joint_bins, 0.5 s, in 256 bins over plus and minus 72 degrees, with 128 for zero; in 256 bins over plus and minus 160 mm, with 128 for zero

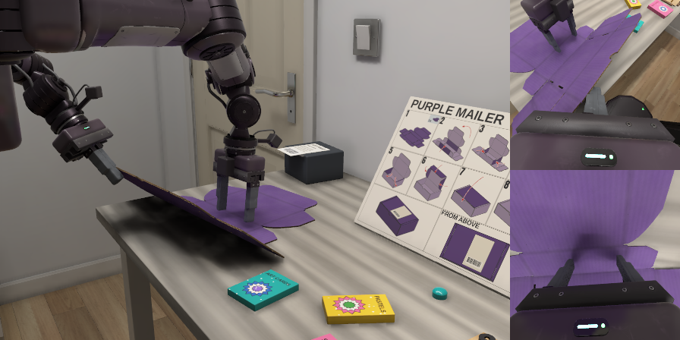R joints 88 0 -117 51 -72 22 -36, 549 -33 867, -14 0 -99, -1 -100 0, 80. L joints 76 77 -106 141 -28 -18 -108, 352 93 956, 33 -58 -74, -88 -48 0, 0. Torso joints 772. Base. Camera -93 -834 1269, 63 72 -30, 75 -66 -2

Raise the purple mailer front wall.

133 150 140 186 131 96 162 186 99 116 101 121 194 98 96 0 127 128 128 128
